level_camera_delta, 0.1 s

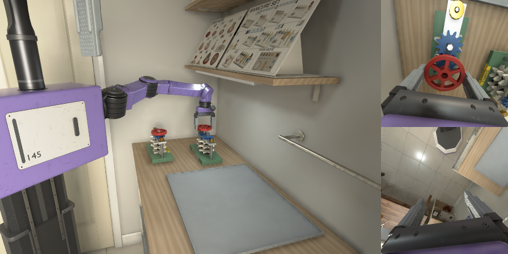R -148 -9 241, 0 100 0, 55 0 84, 94. L 85 403 1263, 0 100 0, -96 0 -27, 88. Base. Camera 572, 0 30 95, 100 -1 0

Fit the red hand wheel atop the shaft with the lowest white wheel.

R500500500 L499506500500500500490
